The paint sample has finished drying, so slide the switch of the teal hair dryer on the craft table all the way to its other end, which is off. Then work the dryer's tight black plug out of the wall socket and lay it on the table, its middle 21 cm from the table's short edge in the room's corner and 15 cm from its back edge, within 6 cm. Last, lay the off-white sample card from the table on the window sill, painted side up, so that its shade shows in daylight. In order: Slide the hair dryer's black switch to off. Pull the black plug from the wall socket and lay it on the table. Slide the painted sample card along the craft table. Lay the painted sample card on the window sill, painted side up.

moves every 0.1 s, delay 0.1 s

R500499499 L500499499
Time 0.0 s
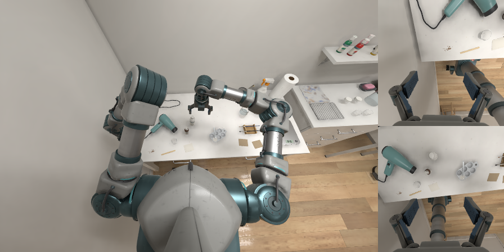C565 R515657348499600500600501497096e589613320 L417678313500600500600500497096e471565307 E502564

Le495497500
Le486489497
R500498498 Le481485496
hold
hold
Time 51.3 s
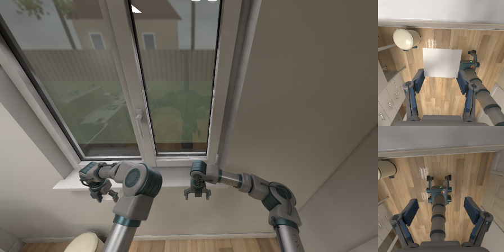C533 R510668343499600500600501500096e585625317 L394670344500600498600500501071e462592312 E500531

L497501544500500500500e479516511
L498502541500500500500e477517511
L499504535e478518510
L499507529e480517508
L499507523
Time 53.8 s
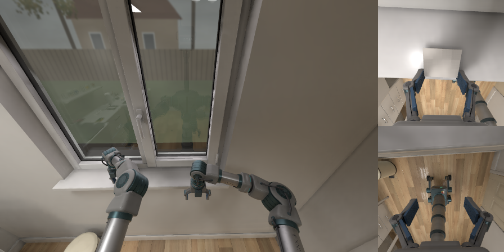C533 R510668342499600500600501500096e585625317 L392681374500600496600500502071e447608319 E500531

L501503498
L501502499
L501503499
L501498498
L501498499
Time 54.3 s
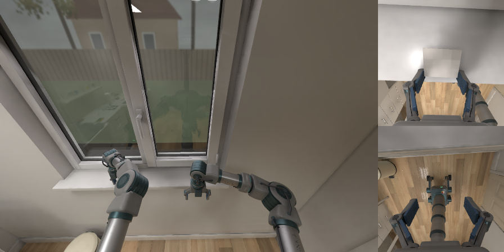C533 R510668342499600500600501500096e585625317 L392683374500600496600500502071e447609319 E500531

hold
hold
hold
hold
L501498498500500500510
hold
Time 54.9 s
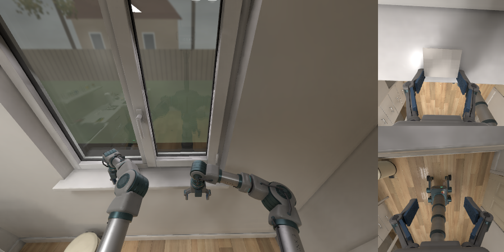C533 R510668342499600500600501500096e585625317 L392683374500600496600500502071e447609319 E500531

L501498499
hold
hold
L500489497
L501477494500500500505
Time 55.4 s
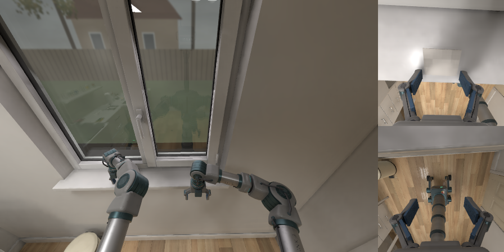C533 R510668342499600500600501500096e585625317 L392683373500600496600500502081e447609319 E500531

L502475480
L502480463500500501505e521478492
L502486454
L502490453500500500503
L502493457
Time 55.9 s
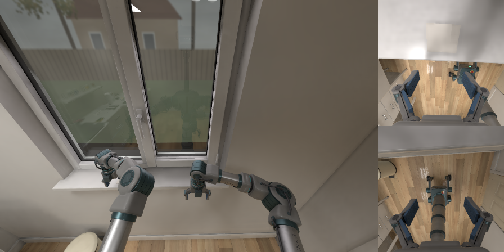C533 R510668342499600500600501500096e585625317 L393673358499600497600501502093e459597314 E500531

L502494464
L501495470
L501496476e504493496
L500497485
L500498493
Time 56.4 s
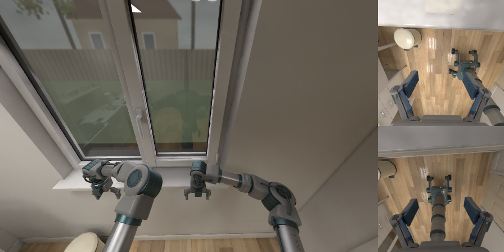C533 R510668342499600500600501500096e585625317 L393671342499600497600501503094e463592311 E500531

hold
hold
hold
hold
hold
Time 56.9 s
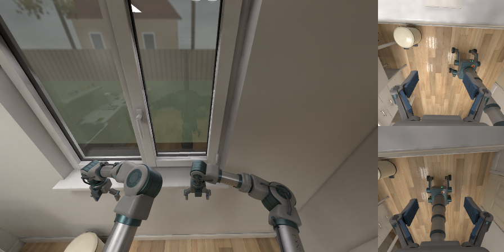C533 R510668342499600500600501500096e585625317 L393671341499600496600501502094e464592311 E500531

hold
hold
hold
hold
hold
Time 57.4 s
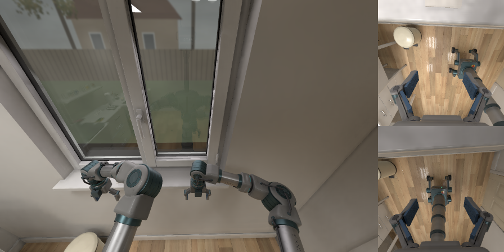C533 R510668342499600500600501500096e585625317 L393671341499600496600501502094e464592311 E500531

hold
hold
hold
hold
hold
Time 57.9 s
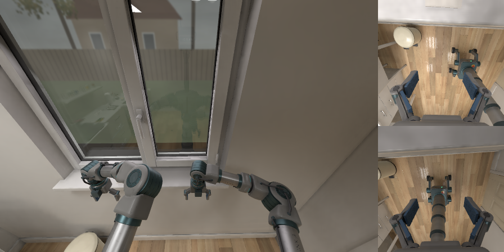C533 R510668342499600500600501500096e585625317 L393671341499600496600501502094e464592311 E500531

done
